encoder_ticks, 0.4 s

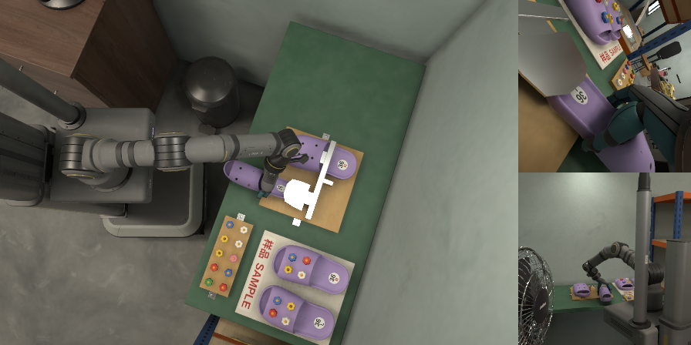R joints 3 64 16 59 -41 88 126, 531 -37 39, -17 9 -98, -34 -94 -3, 58, tips 13 2 105, 18 72 106, 4 73 106. Torso joints 538. Base. Camera 510 -187 1236, 0 15 -99, 100 0 0
2080,2780,2224,2719,1586,3044,3483,58,13,2,105,18,72,106,4,73,106,538,0,0,2048

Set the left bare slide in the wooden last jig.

2054,2920,2200,2451,1571,3101,3408,44,13,29,104,17,53,103,4,63,105,538,0,0,2048
